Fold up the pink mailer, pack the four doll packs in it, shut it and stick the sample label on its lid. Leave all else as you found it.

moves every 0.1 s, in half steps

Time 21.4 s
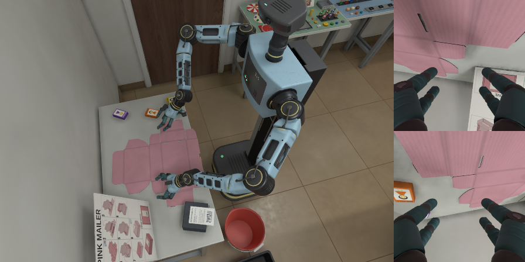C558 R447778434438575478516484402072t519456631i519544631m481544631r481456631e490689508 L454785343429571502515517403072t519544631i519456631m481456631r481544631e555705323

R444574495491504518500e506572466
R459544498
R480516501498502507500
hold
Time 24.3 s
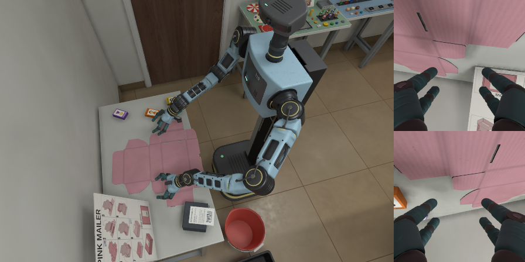C558 R440787433433570477515483403072t519456631i519544631m481544631r481456631e532746499 L454787343429570501515517403072t519544631i519456631m481456631r481544631e554706324

R482568500501500502500 L484570500
R492554499 L493554501
R504530502 L504530502
R514510504 L515510503
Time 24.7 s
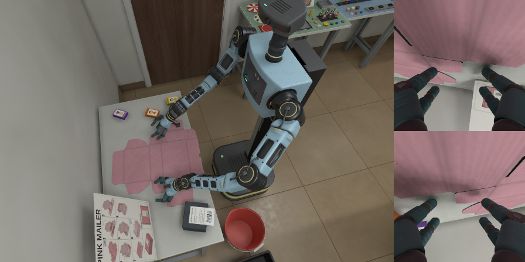C558 R437797432432570478515483403072t518456631i519544631m481544631r481456631e531746496 L451797343429570501515517403071t518544631i519456631m481456631r481544631e551712329

R525504508 L529506507500498500500
R533504511499498498500 L543506511
R544504515499496498500 L558506516502496499500
R554504517499494498500 L571504522502494499500
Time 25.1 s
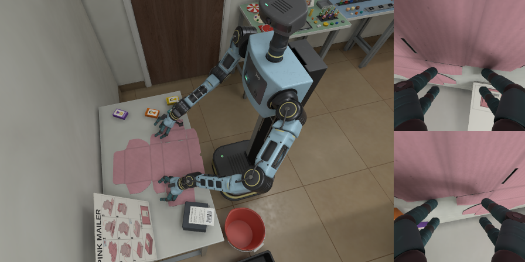C558 R443797434432570477517484403071t518457631i519544631m481544631r481456631e534747500 L458797344429570500516516403071t517544631i519456631m481456631r481544631e557714327

R559504521499494498500 L578504524503492500500t502501500
R559504521499494498500t502499499 L579504525503492500500
R559504521 L578504524503494500500
R556504520499496498500 L575504523503494500500t502500500
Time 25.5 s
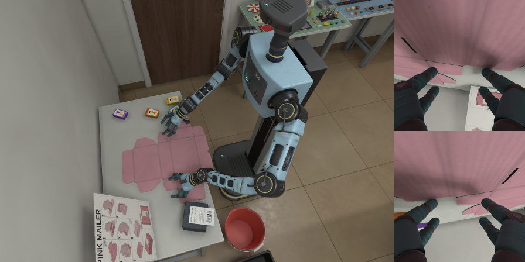C558 R453797437433570474520484403071t518457631i519544631m481544631r481456631e541748507 L471797348429570497520516403072t518544631i519456631m481456631r481544631e568716323

R548504517499496498500t501498500 L565504521
R537504513499496498500 L551504517503496500500t502500500e526496491
R523504509t501498501 L530504511e513496494
R511502504 L515502506t502501501
